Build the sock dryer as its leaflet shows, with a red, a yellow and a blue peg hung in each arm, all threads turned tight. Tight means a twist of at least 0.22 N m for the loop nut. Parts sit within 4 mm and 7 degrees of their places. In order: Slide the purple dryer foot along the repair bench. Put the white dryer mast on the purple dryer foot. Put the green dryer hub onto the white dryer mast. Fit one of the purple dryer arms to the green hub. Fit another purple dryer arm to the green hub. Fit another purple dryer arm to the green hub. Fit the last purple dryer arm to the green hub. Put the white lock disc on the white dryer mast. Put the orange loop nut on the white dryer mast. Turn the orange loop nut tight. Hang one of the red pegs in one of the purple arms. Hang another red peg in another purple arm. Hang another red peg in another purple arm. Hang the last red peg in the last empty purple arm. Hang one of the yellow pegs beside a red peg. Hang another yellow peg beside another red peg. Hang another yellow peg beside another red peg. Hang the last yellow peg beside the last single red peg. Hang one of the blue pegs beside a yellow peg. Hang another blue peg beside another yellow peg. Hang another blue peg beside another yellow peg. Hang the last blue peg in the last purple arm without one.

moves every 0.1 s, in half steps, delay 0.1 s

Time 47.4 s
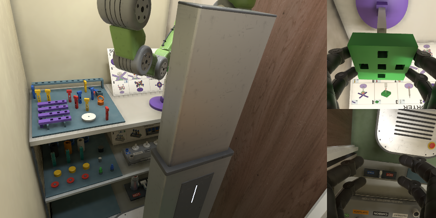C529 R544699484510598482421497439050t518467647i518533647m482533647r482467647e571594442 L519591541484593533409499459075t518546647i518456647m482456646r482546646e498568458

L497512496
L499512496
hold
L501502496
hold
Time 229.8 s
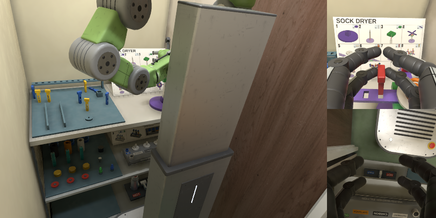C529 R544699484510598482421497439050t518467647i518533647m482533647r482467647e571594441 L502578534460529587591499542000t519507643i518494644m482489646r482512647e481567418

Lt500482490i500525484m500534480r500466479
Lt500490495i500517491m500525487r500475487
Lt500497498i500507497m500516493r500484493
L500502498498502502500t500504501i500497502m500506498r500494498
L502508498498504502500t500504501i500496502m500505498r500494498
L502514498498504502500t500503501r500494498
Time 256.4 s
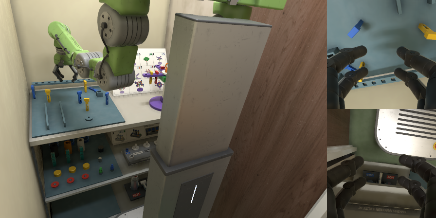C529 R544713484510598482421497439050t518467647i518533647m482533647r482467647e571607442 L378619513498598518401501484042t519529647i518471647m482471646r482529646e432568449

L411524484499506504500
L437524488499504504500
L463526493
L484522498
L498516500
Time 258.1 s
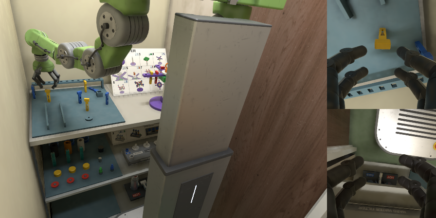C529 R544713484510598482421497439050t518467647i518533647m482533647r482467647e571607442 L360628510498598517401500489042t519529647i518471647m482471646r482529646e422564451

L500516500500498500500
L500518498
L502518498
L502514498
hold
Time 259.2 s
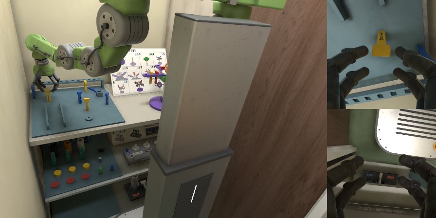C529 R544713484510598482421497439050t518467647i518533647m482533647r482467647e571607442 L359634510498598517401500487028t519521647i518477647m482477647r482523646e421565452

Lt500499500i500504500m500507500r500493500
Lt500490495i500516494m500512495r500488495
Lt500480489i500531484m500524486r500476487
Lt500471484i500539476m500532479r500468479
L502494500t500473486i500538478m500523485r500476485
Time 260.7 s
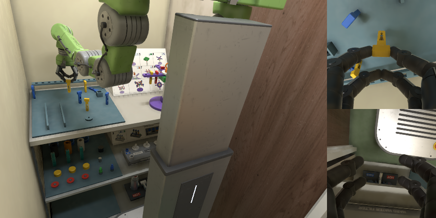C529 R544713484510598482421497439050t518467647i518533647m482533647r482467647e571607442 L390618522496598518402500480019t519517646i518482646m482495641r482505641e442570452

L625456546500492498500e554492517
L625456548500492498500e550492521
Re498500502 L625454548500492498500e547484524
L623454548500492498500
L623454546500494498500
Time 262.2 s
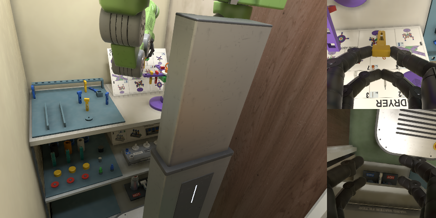C529 R544713484510598482421497439050t518467647i518533647m482533647r482467647e571607442 L487583560492598517409499459019t519517646i518482646m482495641r482505641e485546479

L591468532502494498500
L568482523502496498500
L539498513
L517508506
L502510500
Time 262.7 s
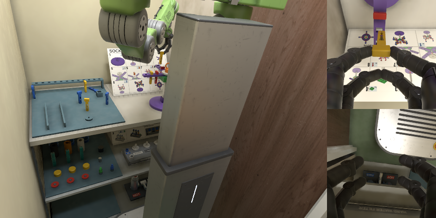C529 R544713484510598482421497439050t518467647i518533647m482533647r482467647e571607442 L506579567491598517411500455019t519517646i518482646m482495641r482505641e493539485

L498506498
hold
hold
hold
hold
hold
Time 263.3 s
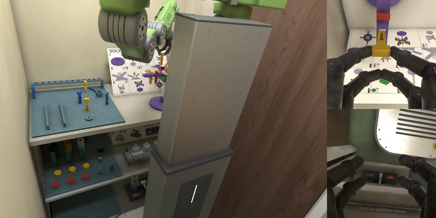C529 R544713484510598482421497439050t518467647i518533647m482533647r482467647e571607442 L506580568492598517410500455019t519517646i518482646m482495641r482505641e493540485

L495498495
L493498493
hold
hold
L500498498
hold
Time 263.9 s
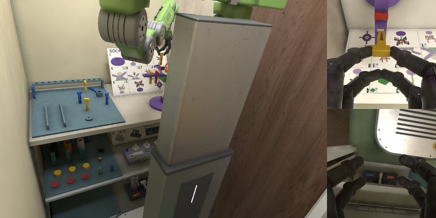C529 R544713484510598482421497439050t518467647i518533647m482533647r482467647e571607442 L505580567492598517411501455019t519517646i518482646m482495641r482505641e493540484

L500504498500502500500
L500514498502506500500
L500518498
L498516498
L498516498
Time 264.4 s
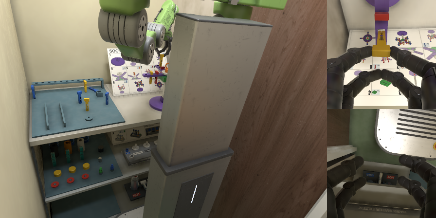C529 R544713484510598482421497439050t518467647i518533647m482533647r482467647e571607442 L506583568492598518409501458019t519517646i518482646m482495641r482505641e493542484

L498518498
L501512496
hold
hold
L498514498
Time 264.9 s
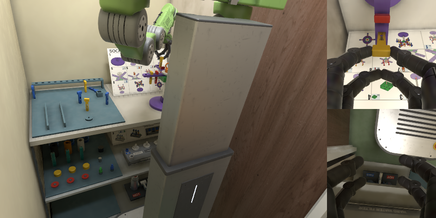C529 R544713484510598482421497439050t518467647i518533647m482533647r482467647e571607442 L506586568492598518409501458019t519517646i518482646m482495641r482505641e493544484

L498532498
L499548496
L498548498
L499540496
L499522496
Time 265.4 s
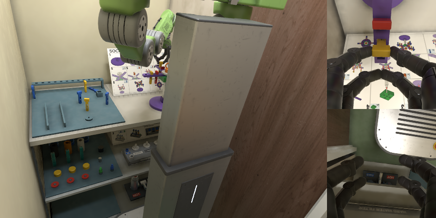C529 R544713484510598482421497439050t518467647i518533647m482533647r482467647e571607442 L506596568492598518409500458019t519517646i518482646m482495641r482505641e493550483

L499510496
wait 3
Lt500485494i500522491m500512494r500488494
Lt500501500i500501500m500501500r500499500
Li500499500m500499500r500501500
Lt500501500i500499500m500499500r500501500
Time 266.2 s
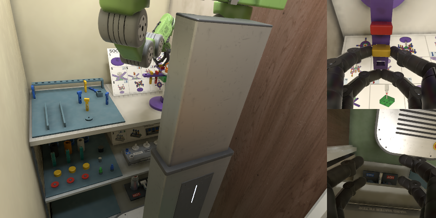C529 R544713484510598482421497439050t518467647i518533647m482533647r482467647e571607442 L506598568492598518409501458022t519518647i518480647m482494642r482506642e492552483

Lt500501500i500499500m500499500r500501500
Lt500502500i500498500m500498500r500502500
Lt500508500i500493500m500488502r500512502
Lm500485503r500515503
Lt500504500i500497500m500486504r500514504
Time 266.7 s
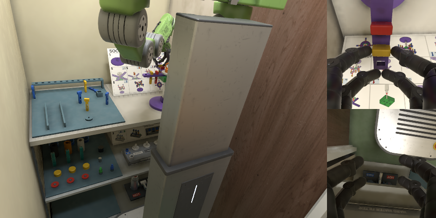C529 R544713484510598482421497439050t518467647i518533647m482533647r482467647e571607442 L506598568492598518409501458032t519524647i518476647m482488643r482512643e492552483

Lm500491503r500510503
L501490496m500495502
L500472498m500497501
L498464498m500498500
L499470496r500501500
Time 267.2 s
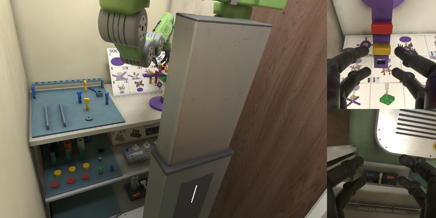C529 R544713484510598482421497439050t518467647i518533647m482533647r482467647e571607442 L506595568492598518409501458036t519526647i518474647m482475647r482525647e493549483

L499482496
hold
hold
hold
L487490494t500495500i500506500m500505500r500495500
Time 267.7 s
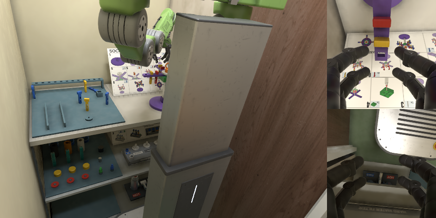C529 R544713484510598482421497439050t518467647i518533647m482533647r482467647e571607442 L506592568492598518409501458036t519526647i518474647m482474646r482526647e493548483

L471484492
L445486487504498501500t500495500i500506500r500495500
L421492484504494502500t500495500i500506500m500505500r500495500
L392500480505492505500t500499500i500502499m500501500r500498500
Re500502502 L374504478505492505500t500492498i500512496m500511497r500489497e443530472
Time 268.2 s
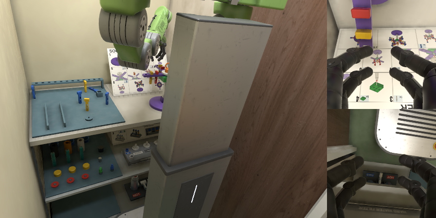C529 R544713484510598482421497439050t518467647i518533647m482533647r482467647e571607442 L493589566491597520410501455022t519519647i518481647m482480646r482520647e485553480

L366508475506492503500t500498500i500501500m500502500r500498500e439532472
L366506475506492503500t500495499i500507498m500507498r500493498e441528474
L366508475505492505500t500502501i500496502m500498502r500503502e443526476
L366508475505492507500m500498501r500502501e445520477
L366510475505492507500
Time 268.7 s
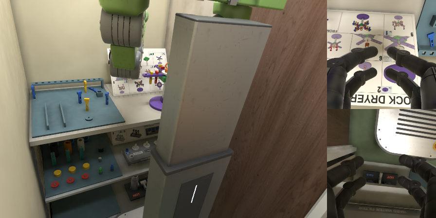C529 R544713484510598482421497439050t518467647i518533647m482533647r482467647e571608442 L457592561486596525414501450013t519515646i518486646m482485646r482515646e469561473

L366514475507492505500
L364530476507490505500r500501500
L366548475505490505500
L366566475505492507500
L370580477507492507500
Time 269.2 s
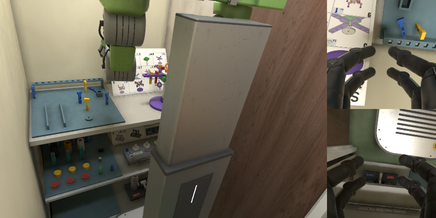C529 R544713484510598482421497439050t518467647i518533647m482533647r482467647e571607442 L422600555481594529418501443018t519517647i518483647m482483647r482517647e455568467

L382590479507492505500
L400590481505494505500
L427578485503496504500
L455564490503496504500
L478544495
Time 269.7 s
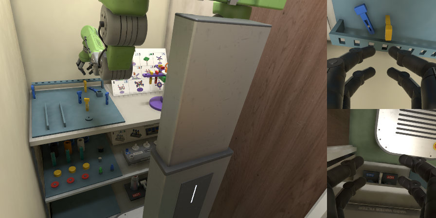C529 R544713484510598482421497439050t518467647i518533647m482533647r482467647e571607442 L395622551476592531421500439018t519517647i518483647m482483647r482517647e446575463

L496526498
L502510498
hold
hold
hold
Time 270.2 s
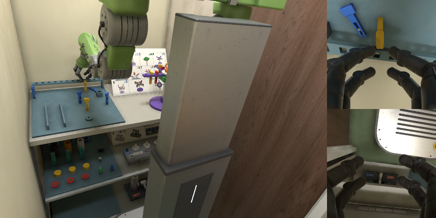C529 R544713484510598482421497439050t518467647i518533647m482533647r482467647e571607442 L393627551475591532421500438018t519517647i518483647m482483647r482517647e446576463

hold
hold
L506498501
hold
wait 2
L500512498
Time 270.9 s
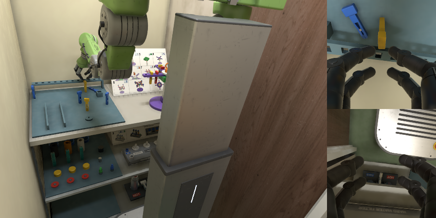C529 R544713484510598482421497439050t518467647i518533647m482533647r482467647e571607442 L394627551475591532421500438018t519517647i518483647m482483647r482517647e446576463

L500524498
L501524496
L500516498
L500506498
hold
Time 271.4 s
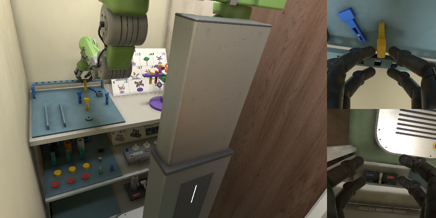C529 R544713484510598482421497439050t518467647i518533647m482533647r482467647e571607442 L394632551475591532421500438018t519517647i518483647m482483647r482517647e446577463

hold
Lt500495500i500505500m500505500r500495500
hold
Lt500495500i500506500r500495500
Lt500495500i500506500m500505500r500495500
Lt499500500i500501500m500505500r500495500
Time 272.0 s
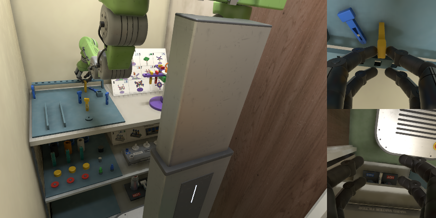C529 R544713484510598482421497439050t518467647i518533647m482533647r482467647e571607442 L394632551475591532421500438010t519513647i518487647m482488647r482512647e446577463

Lm500505500r500495500
Lt500501499m500505500r500495500
Lt500497499i500504498m500501499r500498499
Lt500487495i500519492m500514493r500485493
Lt500477488i500532482m500527482r500472482
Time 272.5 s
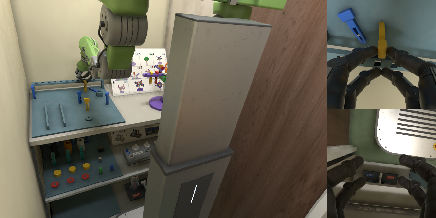C529 R544713484510598482421497439050t518467647i518533647m482533647r482467647e571607442 L394632551475591532421500438010t518513647i518488647m482493646r482507647e446577463

Lt500472484i500539474m500535475r500465475
hold
L502494498m500533477r500467476
L502484498
L513466496500504500500
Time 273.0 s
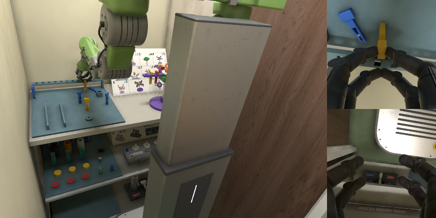C529 R544713484510598482421497439050t518467647i518533647m482533647r482467647e571607442 L394631551475591532421500438006t518510646i518489646m482495645r482504645e446577463

L527442491500510500500
L552418487500518500500
L577392480500528500500
Re500502502 L600382475500538500500e533482478
L616382473498544500500
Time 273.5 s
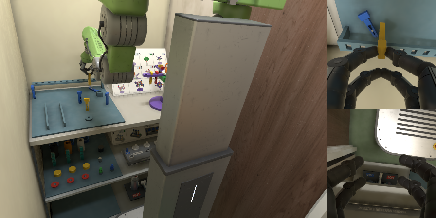C529 R544713484510598482421497439050t518467647i518533647m482533647r482467647e571607442 L404615548478591535414500448006t518510646i518489646m482495645r482504645e450577459

L625398470498546500500
L627416470498548498500
L627438470498550498500
L629452470498550498500
L629464470498550500500
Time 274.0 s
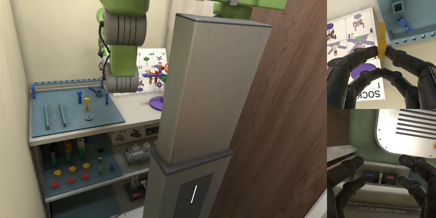C529 R544713484510598482421497439050t518467647i518533647m482533647r482467647e571608442 L436590541494591541401499487006t518510646i518489646m482495645r482504645e460573453

L629466470498548500500
L629466470498548498500
L629466470498550498500
L627468470498550500500
L627468470498550500500
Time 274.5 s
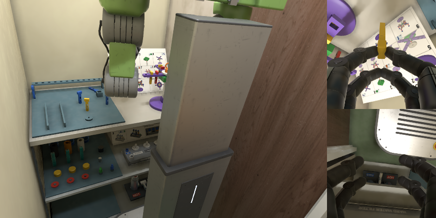C529 R544713484510598482421497439050t518467647i518533647m482533647r482467647e571608442 L473581533513591539406499534006t518510646i518489646m482495645r482504645e472569447

L627468470498550498500
L629466470500550498500
L629468470500548498500
L627472470500548500500
L623482471500548500500
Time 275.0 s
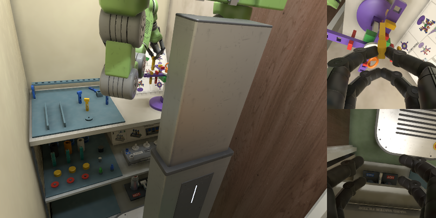C529 R544713484510598482421497439050t518467647i518533647m482533647r482467647e571608442 L506573525528591530429498570006t518510646i518489646m482495645r482504645e481562447

L614498472500544498500
L594518476500536498500
L571532481500528498500
L544534488500518498500
L519526492500508498500
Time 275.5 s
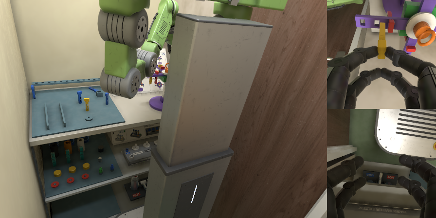C529 R544713484510598482421497439050t518467647i518533647m482533647r482467647e571608442 L531576520535592519456499590005t518510646i518489646m482495645r482504645e489564448

L505516495
hold
hold
hold
hold
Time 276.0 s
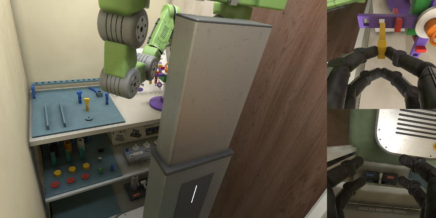C529 R544713484510598482421497439050t518467647i518533647m482533647r482467647e571608442 L533579519536591518457499590005t518510646i518489646m482495645r482504645e489566448

hold
L498500498
L497500496
hold
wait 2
L500506500501498492500
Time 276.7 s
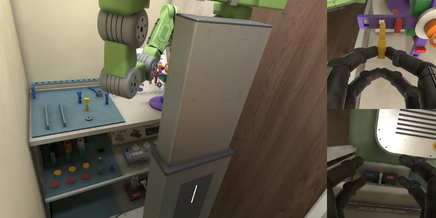C529 R544713484510598482421497439050t518467647i518533647m482533647r482467647e571608442 L533579519536591518457499590005t518510646i518489646m482495645r482504645e488566448

L498512500502496484500
L498516498502498486500
L498516498
L498516498
L500516498
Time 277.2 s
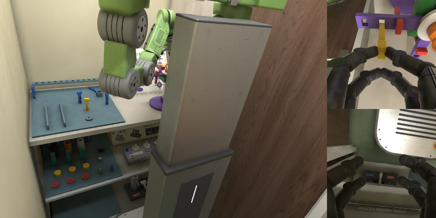C529 R544713484510598482421497439050t518467647i518533647m482533647r482467647e571608442 L533582519543588520456501590005t518510646i518489646m482495645r482504645e487571447

L500514498
hold
hold
Li499537476
L502508500
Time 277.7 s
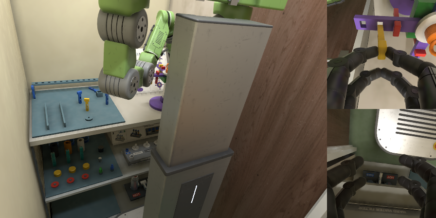C529 R544713484510598482421497439050t518467647i518533647m482533647r482467647e571608442 L532583519543588520456501590005t518511646i518490646m482495645r482504645e486572447

L502498498
L500486498
L500476498
L500472498
L501482496499502508500
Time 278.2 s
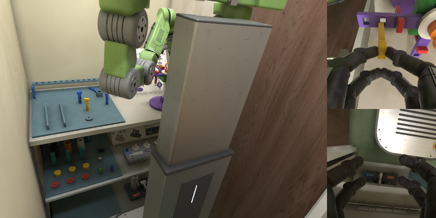C529 R544713484510598482421497439050t518467647i518533647m482533647r482467647e571608442 L533579519543588520456501590005t518511646i518490646m482495645r482504645e487570448

L499494494498504516500
L501500494500504514500
hold
hold
hold
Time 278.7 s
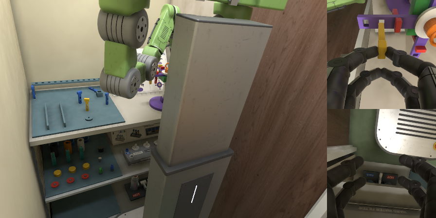C529 R544713484510598482421497439050t518467647i518533647m482533647r482467647e571608442 L533579519536591518458498591005t518511646i518490646m482495645r482504645e488566448

L498492498500498500500
L500484498500498502500
L504482501498496504500
L508486501497496506500
L506500501499496506500
L504512501499498504500
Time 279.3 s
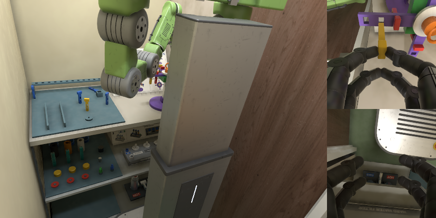C529 R544713484510598482421497439050t518467647i518533647m482533647r482467647e571608442 L533576520534592518456499590005t518511646i518490646m482495645r482504645e490563449

L502516498500498502500
L500514498
hold
hold
hold
